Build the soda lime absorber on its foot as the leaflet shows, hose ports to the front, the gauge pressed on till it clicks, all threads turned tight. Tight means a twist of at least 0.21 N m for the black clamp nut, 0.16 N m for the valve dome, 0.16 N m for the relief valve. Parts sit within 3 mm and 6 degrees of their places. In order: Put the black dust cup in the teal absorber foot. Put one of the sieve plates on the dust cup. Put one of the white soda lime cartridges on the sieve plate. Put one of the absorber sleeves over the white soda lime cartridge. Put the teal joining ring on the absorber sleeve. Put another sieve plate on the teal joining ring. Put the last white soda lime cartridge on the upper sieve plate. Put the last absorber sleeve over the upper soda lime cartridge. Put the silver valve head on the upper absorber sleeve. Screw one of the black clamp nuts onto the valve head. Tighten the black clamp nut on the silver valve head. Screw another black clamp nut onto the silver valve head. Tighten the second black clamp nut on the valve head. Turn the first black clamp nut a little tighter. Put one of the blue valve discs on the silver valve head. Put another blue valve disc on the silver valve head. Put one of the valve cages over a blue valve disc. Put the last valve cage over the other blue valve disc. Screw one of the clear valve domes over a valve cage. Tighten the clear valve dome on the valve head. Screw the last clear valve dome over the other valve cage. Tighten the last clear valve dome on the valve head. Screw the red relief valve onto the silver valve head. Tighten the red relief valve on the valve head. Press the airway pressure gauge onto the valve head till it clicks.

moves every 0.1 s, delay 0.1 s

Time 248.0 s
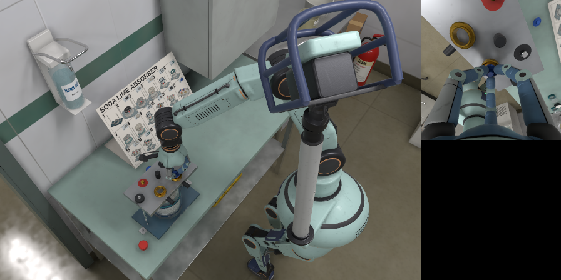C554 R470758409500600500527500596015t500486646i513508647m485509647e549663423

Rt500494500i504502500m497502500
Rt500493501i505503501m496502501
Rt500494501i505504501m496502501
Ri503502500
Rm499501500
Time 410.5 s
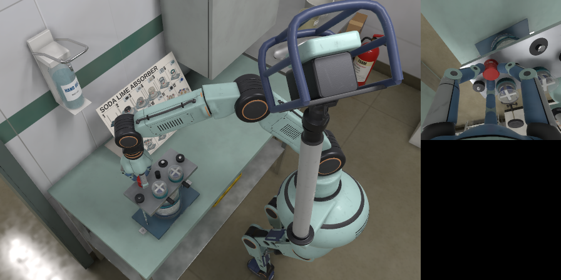C554 R443758403500600500600500494025t500480647i518511646m482510647e527679417

hold
Rt500528483i467481475m533480474
R501499500t500524487i472484481m529483480
R501499500500512500500
R501499501500532500500t500525486i470483479m531482478
R501499501500546500500t500528483i466481474m534480473
R501499501500551500500t500531480i463479470m537478469
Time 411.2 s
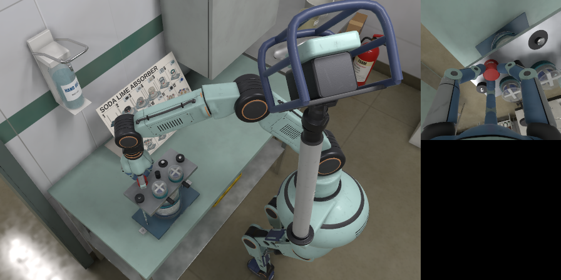C554 R443758403500600500593500463025t500481646i518510646m482511646e527679417

R501499501500552500500t500532479i462479468m538477467
R501499501500552500500
R501499501500551500500i462478468
R501499501500551500500
R501499501500552500500
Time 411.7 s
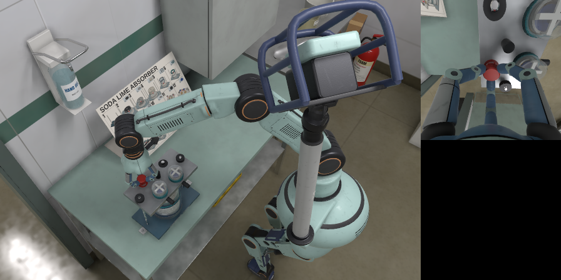C554 R443758403500600500522500402024t500481646i518511646m482511646e527678417

R501498501500552500500
R501498501500552500500
R501498501500552500500
R501498501500552500500
R501498501500551500500
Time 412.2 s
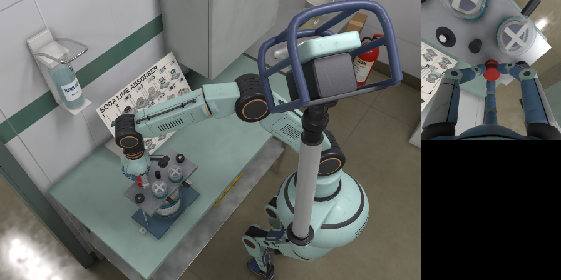C554 R443758403500600500430500428024t500481646i518511646m482511646e527678417

R501498501500552500500
R501498501500552500500
R501498501500552500500
R501498501500552500500
R501498501500552500500
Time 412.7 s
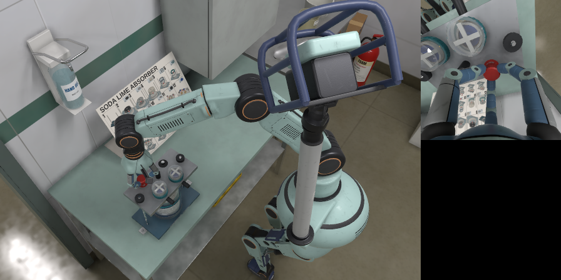C554 R443758403500600500402500518024t500481646i519510646m483511646e527678417

R501498500500551500500
R501498500500552500500i459482468
R500500500500500500500m532473468
Ri455486467m530471469
hold
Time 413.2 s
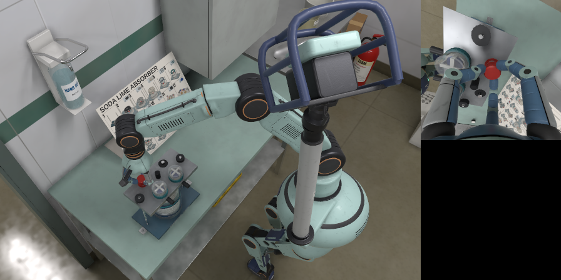C554 R444758403500600500422500563024t500481646i520509646m484512646e527678417

Ri458482467m535474468
hold
Rt501530481i460481468m535476469
Rt500515493i478491489m518486489
Rt500499500i500500501m500500501
R501496501t500498500i502501500m498501500
R501492501t500496500i503502500m497502500
R500492500500488500500t500493500i504504499m493503499
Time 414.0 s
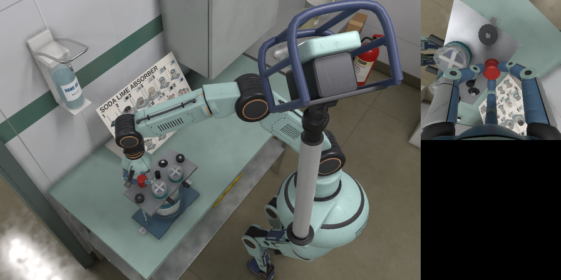C554 R444757403500600500422500562030t500479646i523511647m482512647e527678417

R500495499500470500500t500493500i504504499
R499498500500459500500i501502500m495501500
R499500500500456500500
R499500500500456500500
R499500500500455500500
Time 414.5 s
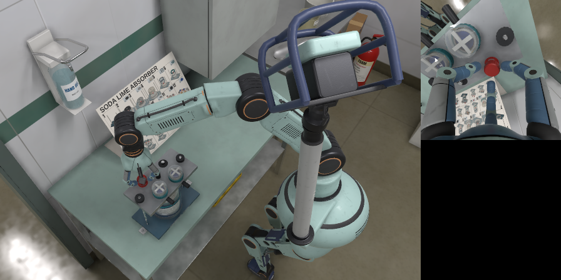C554 R444755403500600500400500504041t500471646i525514646m475515646e527678417

R500500500500455500500
R500500500500456499500
R500503500500468499500
R499508500500486500500i499500500m501500500
R500509500500497500500t500504500i496498500m504498500
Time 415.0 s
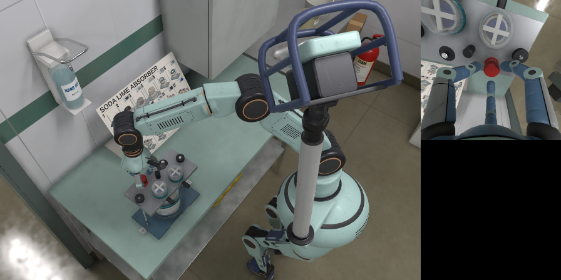C554 R443756403501600500422501437041t500471646i525514646m475514646e527679417

hold
Rt500504500i496498500m504497500
Rt500504500i496498500m504497500
Rt500504500i496498500m504497500
Rt500504500i500501500m499500500
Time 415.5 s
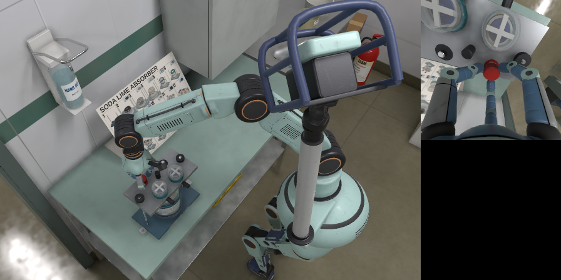C554 R443758403501600500422501437030t500477646i520512647m480512647e527679417

Rt500504501i501500500m499500500
Rt500506497i490494495m511494495
Rt500518490i474485484m527485484
Rt500527482i464479473m536479473
Rt500525485i467481476m533481476
Rt500512494i483491491m517491491
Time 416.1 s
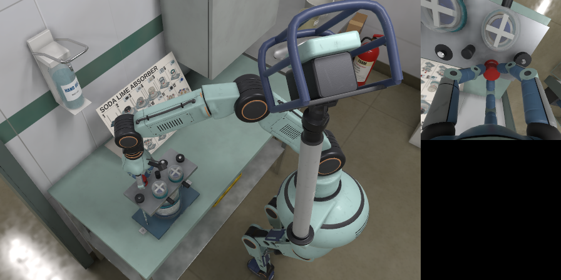C554 R443758403501600500422501437025t500481645i519510646m481510646e527679417

Rt500499500i501501500m500501500
R499496500t500497500i503502500m498502500
R499491499t500496500i504502500m496503500
R499491499500493500500t500493500i505503500m495503500
R500495499500484500500t500494501i503502501
R500502500500485500500t500496501
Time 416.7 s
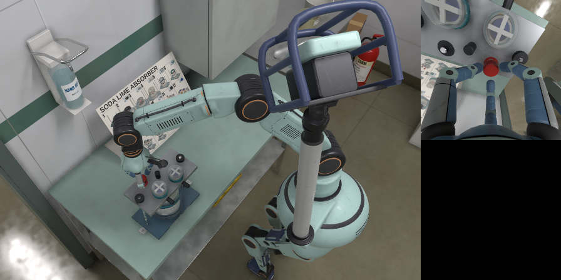C554 R443755403500600500430500429039t500473646i524514646m476513646e527679417

R500508500t500499500m501500500
R500509500t500504500i495498500m504498500
R500505500500500500500
R500501500t500504501i495498500m504498501
Rt500504500i495497500m504498500
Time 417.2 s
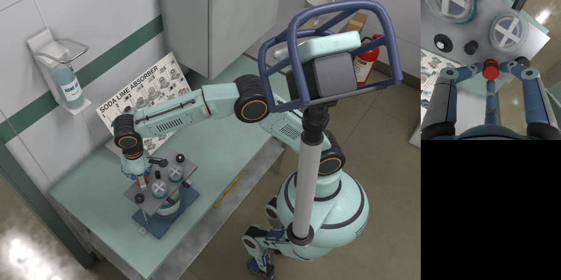C554 R443758403500600500434501424032t500476647i520512647m479512647e526679417

Rt500505500i496497500m505498500
Rt500501500i500499500m505497500
Rt500508497i489494495m510494495
Rt500521489i473485483m525485483
Rt500525486i469482478m530483478
Rm528484480
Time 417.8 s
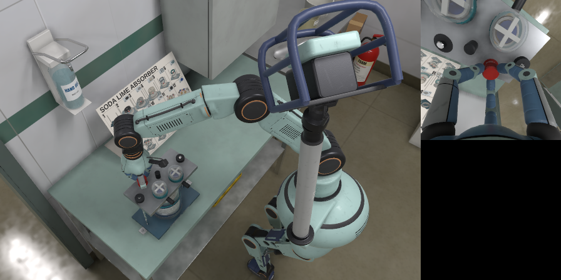C554 R443758403500600500434500425025t500479646i518511646m483510646e526679417

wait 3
R500498500
hold
hold
R500498500500506500500
R500498500500513500500
R501498500500516500500t500525486i468482477m529482478
R501498499500516500500t500528484i464481473m531479475
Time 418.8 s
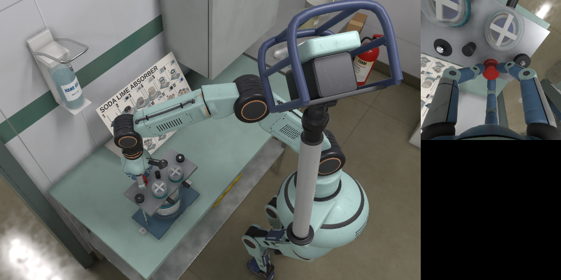C554 R443758403501600500424501435025t500479646i519509646m484512646e526679417

R501498499500517500500t500530481i461481468m533476470
R501498499500516500500t500532480i459482466m533474469
R501498499500512500500i457483466
R501500499500497500500i457485467m530471470
hold
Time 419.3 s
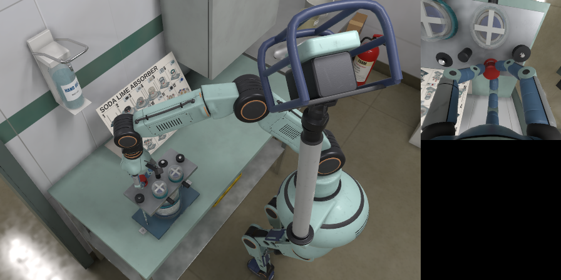C554 R443758403501600500414501449024t500480646i521506646m487514645e526679417

Ri456486467m529470470
R501499499500500500500
Rt501531480i456486466m529470469
R501499499500502500500
R501499500500508500500t501531480i455487466m529469469
R501499500500513500500
R500500499500496500500t501531480i455488466m528467469
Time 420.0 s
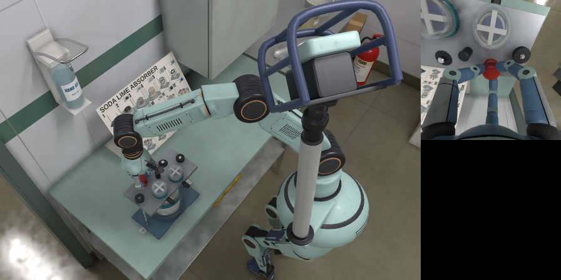C554 R443758403501600500412501453024t500480645i521506646m487514645e526679417

hold
Rt501531480i454489465m527466469
R500500500t501531481
Rt501531480m528466468
Rt501519491i471489483m521480484
Rt500502499i497499499m502498499
Rt500498500i501501500m499501500
Rt500497500i503502500m497501500
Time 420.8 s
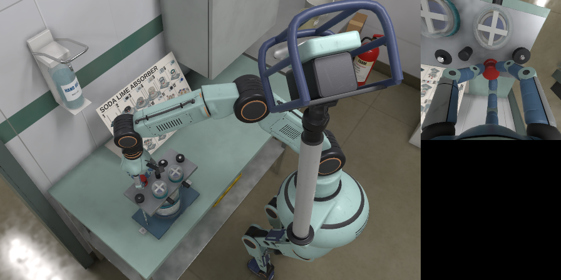C554 R443758403501600500415501447027t500478646i521507646m485514646e526679417

Rt500493500i505505500m492502500
Rt500492500i505507500m490501500
Rt500496500i503506500
Ri500503500m496499500
R500495500
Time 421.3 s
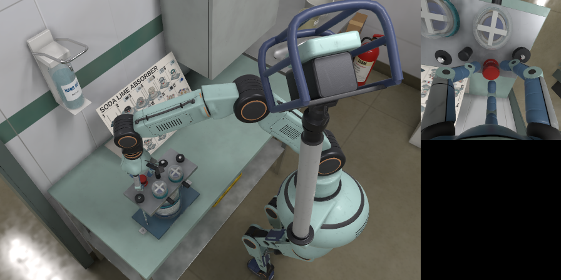C554 R443758403501600500415501448043t500470646i526514646m475516646e526679417

R500487500
R501482501500501500500t500492500i507504500m493504500
R503483504
R506487509500502500500
R511492516501504501500i502502500
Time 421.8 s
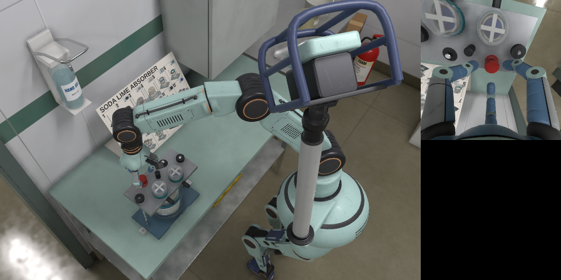C554 R444751404501600500414501449056t500464646i531517646m469518646e529677418

R516496525501506501500
R521501532501508501500
R525506537501509501500
R529509541501509501500
R531511542501510501500
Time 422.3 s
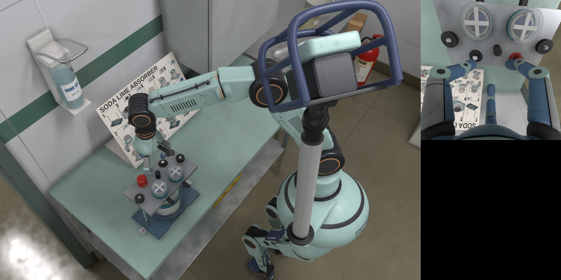C554 R455751421498600502408499461059t500463646i532519646m468519646e541667426

R532512541501510501500
R533513541501511502500
R533513539501512502500
R535513538501513501500
R535513538502513502500
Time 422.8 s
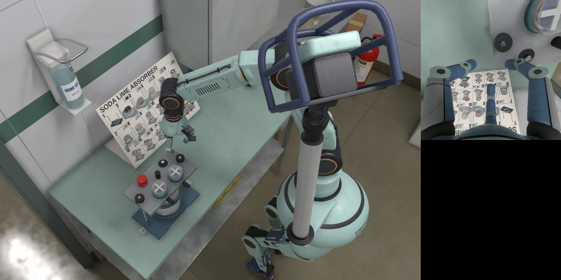C554 R473758443495600503402496481059t500462646i532519646m468519646e555661432

R535514538502513502500
R536514538501514502500
R535514539501514502500
R534514540501513502500
R532514540501512502500
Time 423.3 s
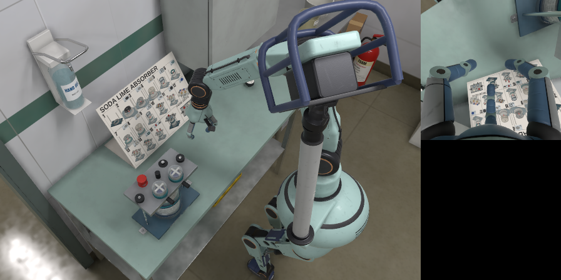C554 R492766464492599506401491507059t500462646i532519646m468519646e566657434

R531515540501511502500
R531516541501509502500
R532516541501508501500
R533517539501506501500
R535518538501504500500
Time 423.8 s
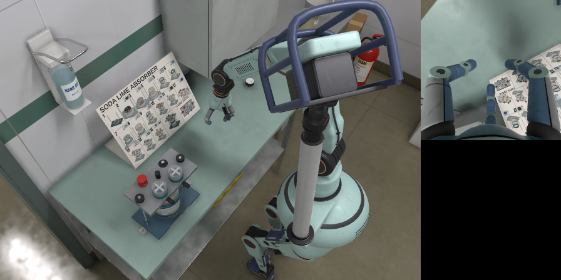C554 R510775486489599508404487524059t500462646i532519646m468519646e568658439

R537518534
R539518531
R542520528
R543520527
R543519527
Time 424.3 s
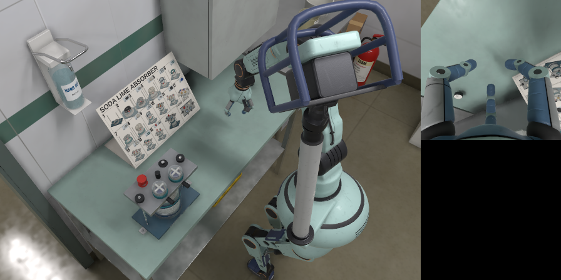C554 R531785503489599509405487527059t500462646i532519646m468519646e568660448

R541518529
R536518533
R528515537
R521512541
R515510546
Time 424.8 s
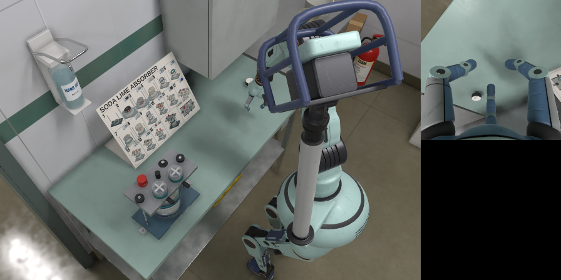C554 R550794521489599509404487526059t500462646i532519646m468519646e570667464

R510509551
R505508553
R501507553
R498506551
R497506546
